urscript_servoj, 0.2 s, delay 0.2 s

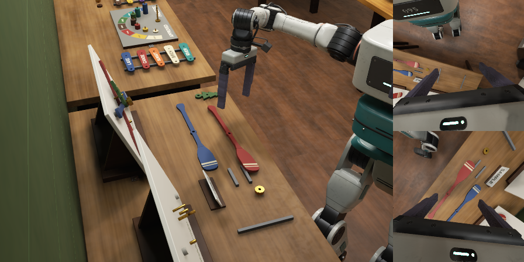R joints 133 93 -111 119 -83 101 -70, 357 -427 190, 17 4 -98, 98 12 18, 128. L joints 156 25 -114 85 147 -105 54, 350 130 434, 0 0 -100, 0 100 0, 128. Torso joints 315. Base. Camera 1249 396 997, -52 -59 -61, -74 68 -3
servoj([2.3242, 1.6210, -1.9289, 2.0781, -1.4524, 1.7606, -1.2166]) # right
rq_move(0) # right
servoj([2.7240, 0.4384, -1.9964, 1.4851, 2.5638, -1.8288, 0.9497]) # left
rq_move(0) # left
set_torso([0.315])
set_base([0.000, 0.000, 0.0000])

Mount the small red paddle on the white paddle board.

servoj([2.1857, 1.8424, -1.8205, 2.2041, -1.6089, 1.7644, -0.9854]) # right
set_base([0.000, 0.000, 0.0001])
